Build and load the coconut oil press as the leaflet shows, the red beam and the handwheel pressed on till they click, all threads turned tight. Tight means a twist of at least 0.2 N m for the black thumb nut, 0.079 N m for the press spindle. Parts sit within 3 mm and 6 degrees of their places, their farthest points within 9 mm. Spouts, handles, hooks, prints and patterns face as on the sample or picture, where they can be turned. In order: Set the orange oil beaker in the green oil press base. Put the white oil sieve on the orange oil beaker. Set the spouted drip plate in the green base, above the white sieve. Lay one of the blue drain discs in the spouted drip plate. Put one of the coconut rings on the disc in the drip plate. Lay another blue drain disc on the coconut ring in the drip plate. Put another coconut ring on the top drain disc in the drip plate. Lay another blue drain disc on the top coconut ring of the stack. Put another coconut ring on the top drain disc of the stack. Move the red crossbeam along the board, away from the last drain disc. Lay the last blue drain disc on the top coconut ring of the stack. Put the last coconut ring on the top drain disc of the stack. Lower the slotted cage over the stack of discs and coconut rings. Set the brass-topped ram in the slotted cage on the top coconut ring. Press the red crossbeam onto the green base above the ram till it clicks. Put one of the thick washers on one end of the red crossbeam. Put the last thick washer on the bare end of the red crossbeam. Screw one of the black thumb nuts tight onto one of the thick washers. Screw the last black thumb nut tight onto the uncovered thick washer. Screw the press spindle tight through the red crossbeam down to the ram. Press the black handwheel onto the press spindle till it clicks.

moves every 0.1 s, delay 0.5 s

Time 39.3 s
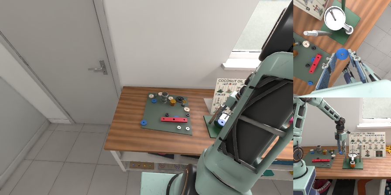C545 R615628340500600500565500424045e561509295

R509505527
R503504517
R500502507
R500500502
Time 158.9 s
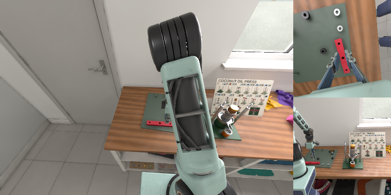C545 R540654358500600501493501400023e517515308

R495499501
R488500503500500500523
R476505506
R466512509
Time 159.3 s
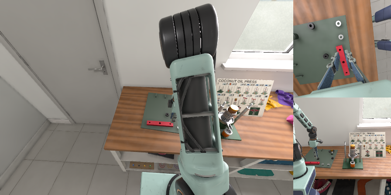C545 R544653358500600500493500400023e518514308

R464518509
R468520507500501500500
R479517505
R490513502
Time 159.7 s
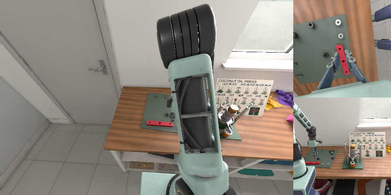C545 R540653359501600500493500400023e515515308

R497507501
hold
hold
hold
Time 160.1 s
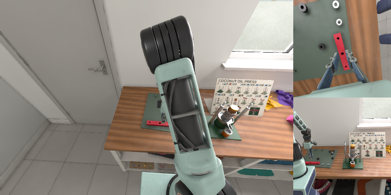C545 R526660362501600500492500400039e508521312

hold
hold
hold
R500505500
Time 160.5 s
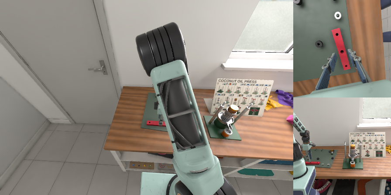C545 R524663362501600500492500400046e507522313

R500512500
R499517500
R499519500
R500516500
R501511500
R500505500
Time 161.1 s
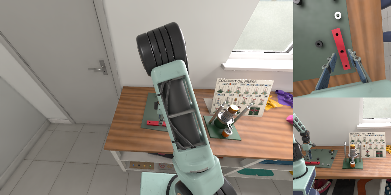C545 R524664362501600500492500400046e508523315

hold
hold
R500500499500500501477
hold
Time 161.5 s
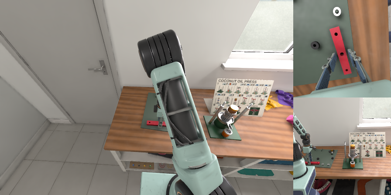C545 R524672362501600500492500400046e508527319

hold
hold
hold
hold
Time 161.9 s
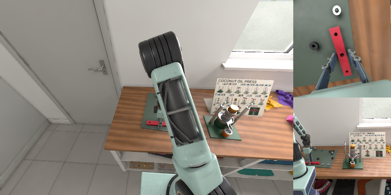C545 R524672362500600500492500400043e508527319

hold
hold
R500493500
R500485500
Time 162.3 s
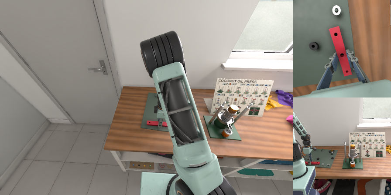C545 R524672362500600500492500400032e509527319

R504480500
R509477498
R521475495
R533474491
R546472488
R552470487
